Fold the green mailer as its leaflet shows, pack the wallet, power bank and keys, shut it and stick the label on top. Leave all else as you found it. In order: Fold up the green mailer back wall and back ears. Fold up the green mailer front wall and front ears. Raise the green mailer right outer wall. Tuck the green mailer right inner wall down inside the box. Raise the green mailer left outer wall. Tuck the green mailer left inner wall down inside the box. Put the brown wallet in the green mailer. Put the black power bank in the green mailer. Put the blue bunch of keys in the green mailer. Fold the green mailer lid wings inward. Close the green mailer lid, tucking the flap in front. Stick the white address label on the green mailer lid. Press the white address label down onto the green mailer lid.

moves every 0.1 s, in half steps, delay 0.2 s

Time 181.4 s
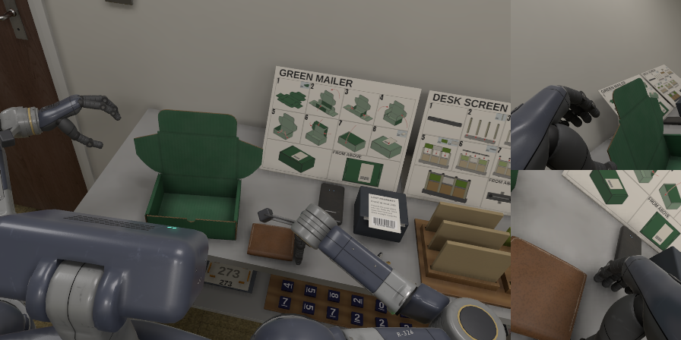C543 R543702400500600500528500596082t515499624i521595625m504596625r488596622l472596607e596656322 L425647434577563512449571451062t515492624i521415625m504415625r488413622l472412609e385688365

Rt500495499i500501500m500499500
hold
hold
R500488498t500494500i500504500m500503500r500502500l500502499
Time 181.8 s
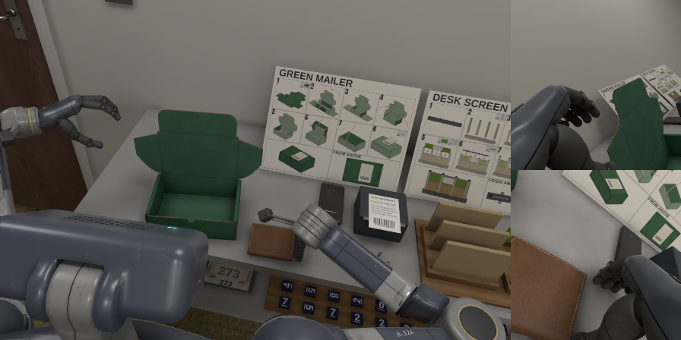C543 R543702400500600500528500596075t515503625i521593626m504593625r488594622l472596607e596656322 L425647434577563512449571451062t515492624i521415625m504415625r488413622l472412609e385688365

R500476498t500496500i500504500m500504500r500503500
R500470498t500495500i500504500m500505500r500505500l500503498
R500470498t500496500i500503500m500505500r500505500l500504498
R498470498t500496500i500504500m500504500r500504500l500505498
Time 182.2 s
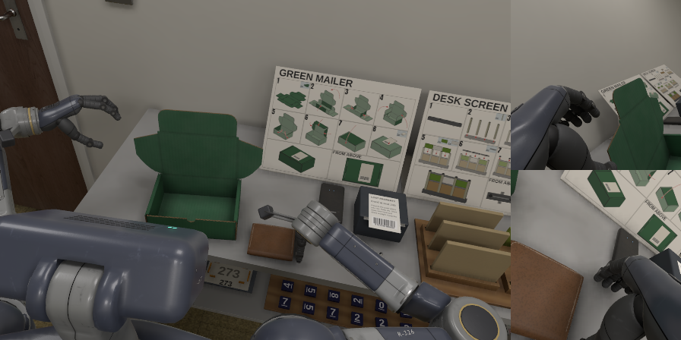C543 R543698400500600500528500596084t515497624i521597626m504596625r488597622l472596607e596655322 L425647434577563512449571451062t515492624i521415625m504415625r488413622l472412609e385688365

R494472499500498500500t500497500m500504500r500504500l499505497
R472478502500494500500t500497499i500503499m500504500r500504500l499505498e491482525
R444486506500490500500t500496499i500503499m500504500r500504500l500504498e483480549
R422494507500486500500m500504500r500503500e477488564
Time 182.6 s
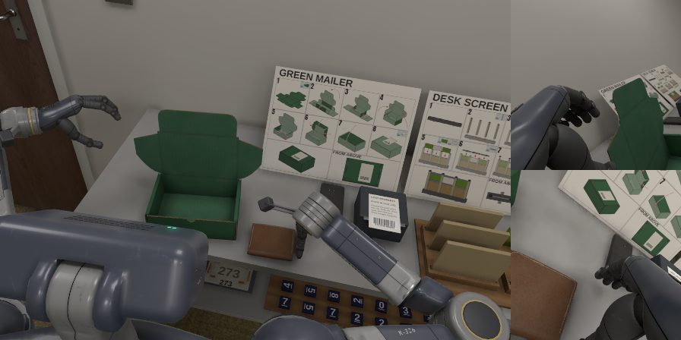C543 R541692400500600500527500596095t515492624i521602626m504602625r488603622l472601604e595651325 L425647434576563512449571451062t515492624i521415625m504415625r488413622l472412609e385688365

R414504508500484500500i500503499e469494571
R432522505500488500500t501499500m500502500r500502500l500501500e475508556
R458540502500492500500e483516535
R480546499
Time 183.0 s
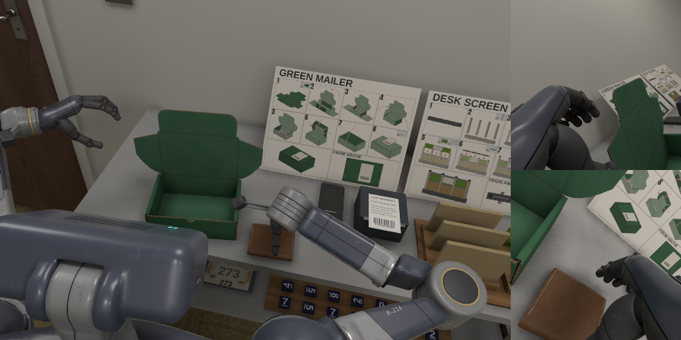C543 R525693402501600500517500599096t515488623i521605624m504606625r487606622l472604602e590649338 L425647434577563512449571451062t515492624i521415625m504415625r488413622l472412609e385688365

R494540499
R500522498
hold
hold
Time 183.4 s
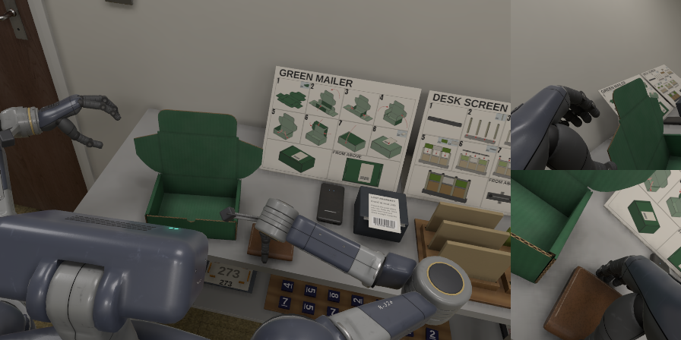C543 R522702402500600500515500599096t515488623i521606624m504606625r487607622l473603603e589653340 L425647434577563512449571451062t515492624i521415625m504415625r488413622l472412609e385688365

Rt500505501i500492501m500496500r500495500l500496502
Rt500512501i500491501m500488500r500488500
Rt499507501i500492501l500495502
Rt500502501i500498501m500501500l499498501
Rt500512504i500494501m500503500r501500500
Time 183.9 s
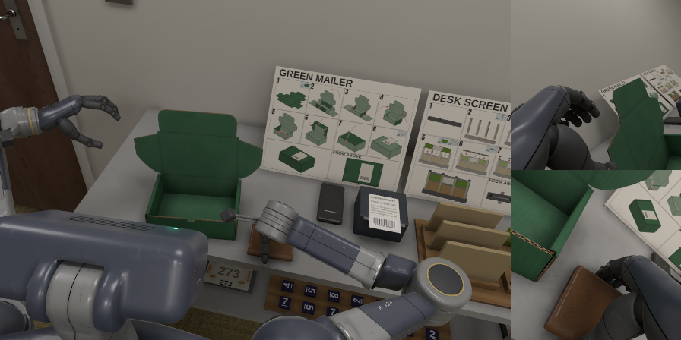C543 R522702402500600500515500599095t515491624i521600625m504602625r488602622l473598605e589653340 L425647434577563512449571451062t515492624i521415625m504415625r488413622l472412609e385688365

Rt500523505i499489502m500500501r500499500
Rt500529504i499485502m500494501r500497500
Ri499484502
Rt500524502i500482502m500494500r500494501
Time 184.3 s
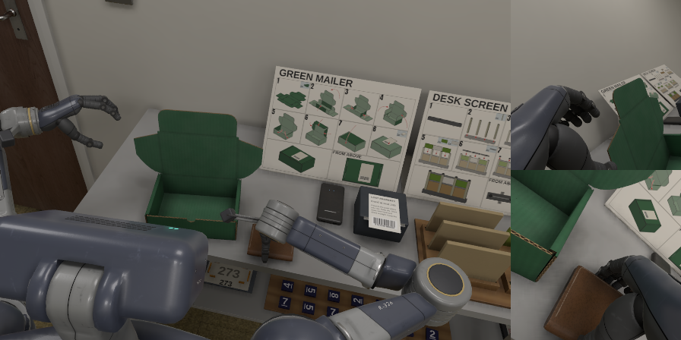C543 R522702402500600500515500599089t515496625i521599625m504600626r488600621l473595607e589653340 L425647434577563512449571451062t515492624i521415625m504415625r488413622l472412609e385688365

hold
Rr501494501
hold
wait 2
R500498500
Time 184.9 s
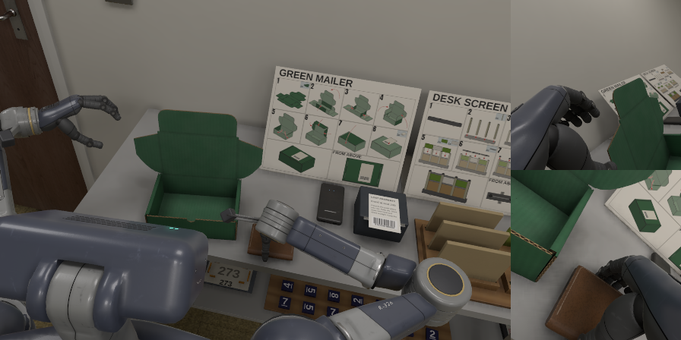C543 R522702402500600500515500599086t516498626i521598625m504599626r488598622l473595607e589653340 L425647434577563512449571451062t515492624i521415625m504415625r488413622l472412609e385688365

hold
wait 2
R500474498
R500446498500498500500
R500418498500488500500t499522501e505462491
